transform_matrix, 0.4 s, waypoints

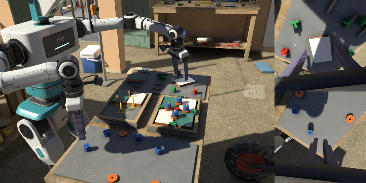R 477 -322 126, 0 0 -100, 60 -80 0, 18. L 625 399 65, 11 13 -98, -77 64 0, 88. Camera 969 -827 659, -40 78 -48, 90 44 -4
right matrix: 0.801 0.599 -0.004 0.477 0.599 -0.801 -0.002 -0.322 -0.004 -0.001 -1.000 0.126; gripper: 0.018
left matrix: -0.633 -0.766 0.111 0.625 -0.754 0.643 0.133 0.399 -0.173 0.001 -0.985 0.065; gripper: 0.088

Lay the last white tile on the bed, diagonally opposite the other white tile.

left matrix: -0.633 -0.766 0.112 0.624 -0.754 0.643 0.135 0.401 -0.175 0.001 -0.985 0.030
